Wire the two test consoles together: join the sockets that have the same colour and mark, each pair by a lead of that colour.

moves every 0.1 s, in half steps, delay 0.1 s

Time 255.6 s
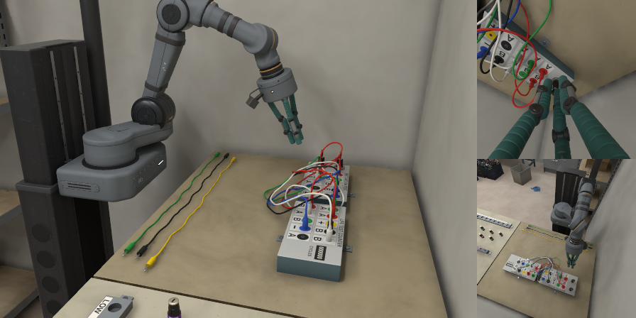C521 R538593540536593507413530540014e457509548

R446486530537534527500
R448492527537534527500
R448496527539532526500
R447502528539532526500
R448506529540534527500
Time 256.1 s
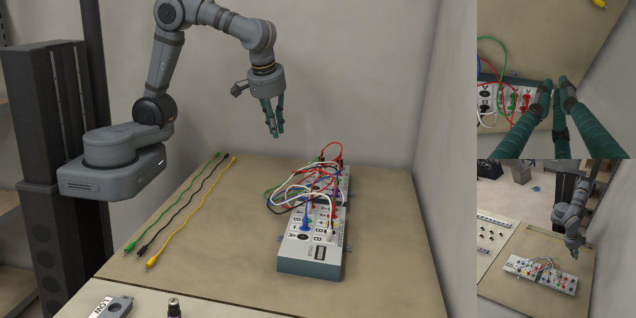C521 R524590548520593531428492569014e456508544

R449512528538534528500
R448518527537534527500
R447526525537534527500
R449530524537532527500
R449538524536532525500
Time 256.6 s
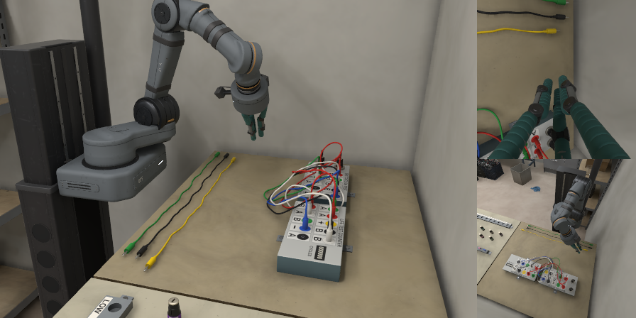C521 R510595555513581558460451577014e455508540

R449544524536532525500
R447550525536532525500
R448558522536532525500e530530438
R452556522533530524500
R456550520530526522500
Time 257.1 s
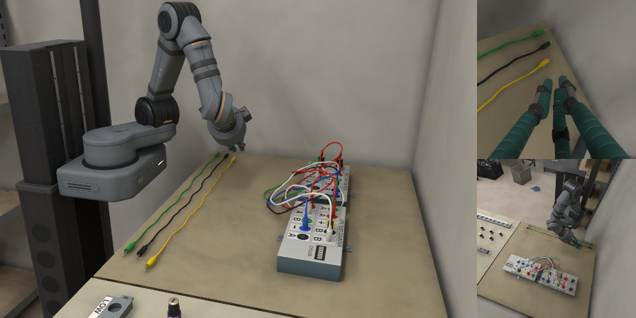C521 R496608561518559578497421561014e461513527

R469538514519518516500e501544460
R481524507511510510500e489534486
R490510506503504505500
hold
R501502497
